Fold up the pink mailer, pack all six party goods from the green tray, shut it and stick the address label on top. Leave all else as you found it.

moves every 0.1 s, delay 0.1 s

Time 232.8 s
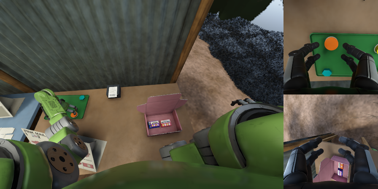C559 R633632304511587548511547413043t518470646i518530647m482530647r482471647e564619256 L352695329500600500400500500061t518539646i518462646m482462646r482539646e407621276

L500526499501500501500
L499521499501500501500
L500518498
L500513499
L501508499
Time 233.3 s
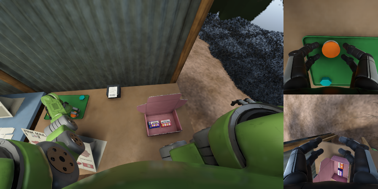C559 R633632304511587548511547413043t518470646i518530647m482530647r482471647e564619256 L351707329500600500400500500061t518539646i518462646m482462646r482539646e405621278

hold
hold
hold
Lt500495500i500506500m500506500r500494500
Lt500489500i500511500m500511500r500489500
Lt500488500i500512500m500512500r500488500
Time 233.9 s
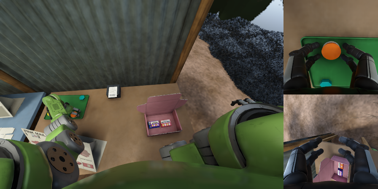C559 R633632304511587548511547413043t518470646i518530647m482530647r482471647e564619256 L351708329500600500400500500055t518536646i518464646m482464646r482536646e404621278

Lt500489500i500512500m500512500r500488500
Lt500492500
Lt500493498i500511497m500511497r500489497
Lt500485494i500523491m500523491r500477491
Lt500476489i500534483m500535482r500466483
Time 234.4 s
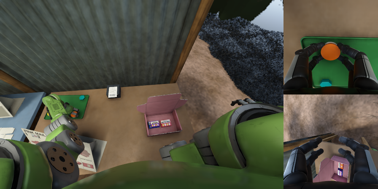C559 R633632304511587548511547413043t518470646i518530647m482530647r482471647e564619256 L351708329500600500400500500030t518523646i518477646m482477646r482523646e404621278

L500492499m500534483
L500479499t500477491i500535484m500536483r500466484
L500469499m500535483
L501466499
L501473499
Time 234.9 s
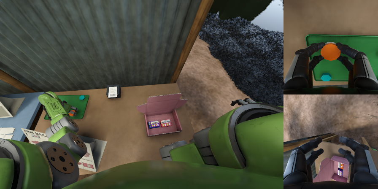C559 R633632304511587548511547413043t518470646i518530647m482530647r482471647e564619256 L351700329499600501400499500026t519520645i518478645m482478646r482522645e406622276

L501486500
hold
hold
hold
L506478501
